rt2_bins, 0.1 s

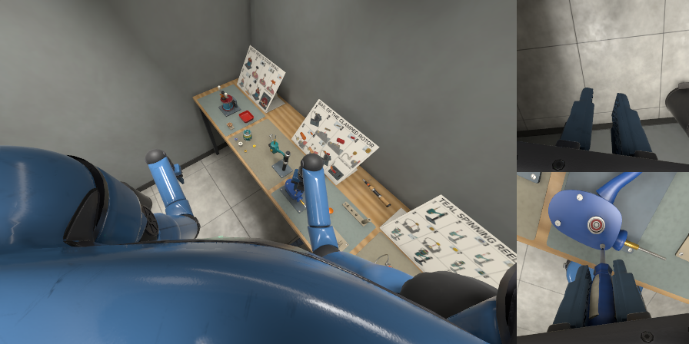R 452 -106 184, 0 0 -100, -16 -99 0, 24. L 381 496 132, 0 0 -100, -50 86 0, 23. Base. Camera 94 14 936, 47 10 -88, 21 -98 0

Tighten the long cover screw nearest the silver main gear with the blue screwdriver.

0 128 128 125 128 128 128 255 128 128 128 128 128 128 192 128 128 128
